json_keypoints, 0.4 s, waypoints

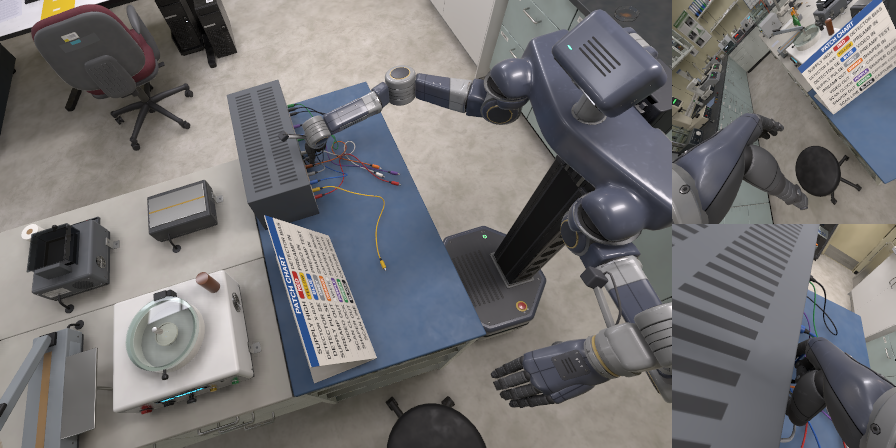R 634 -404 939, 20 16 -97, -16 -97 -20, 0, tips 17 35 106, 21 55 108, 6 45 62, -10 43 55, -22 42 50. L 377 432 1260, 0 0 -100, -100 0 0, 96, tips 15 12 123, 21 -106 124, 4 -106 125, -13 -107 122, -28 -104 102. Base. Camera 639 438 1994, -2 -47 -88, -96 26 -12
{"right": {"points": [610.1, -423.4, 1055.2, 635.9, -394.0, 941.3, 632.6, -413.8, 937.3], "thumb": [16.8, 34.6, 106.4], "index": [21.1, 55.4, 108.1], "middle": [6.4, 44.9, 62.1], "ring": [-10.4, 43.2, 55.4], "little": [-22.1, 42.1, 50.2]}, "left": {"points": [377.5, 432.3, 1380.2, 319.2, 432.2, 1260.3, 435.2, 432.2, 1260.0], "thumb": [15.0, 12.0, 123.1], "index": [21.1, -105.7, 124.2], "middle": [4.0, -106.2, 125.3], "ring": [-12.5, -106.9, 121.5], "little": [-28.1, -104.4, 102.2]}, "base": [0.0, 0.0, 0.000]}

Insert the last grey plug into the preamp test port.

{"right": {"points": [619.0, -420.7, 1056.3, 645.0, -391.6, 942.4, 641.8, -411.0, 938.4], "thumb": [18.4, 46.8, 100.3], "index": [21.1, 43.4, 101.1], "middle": [6.5, 44.6, 62.6], "ring": [-10.5, 43.4, 55.0], "little": [-21.6, 42.1, 50.3]}, "left": {"points": [376.5, 431.7, 1380.6, 318.3, 431.7, 1260.8, 434.3, 431.7, 1260.5]}}
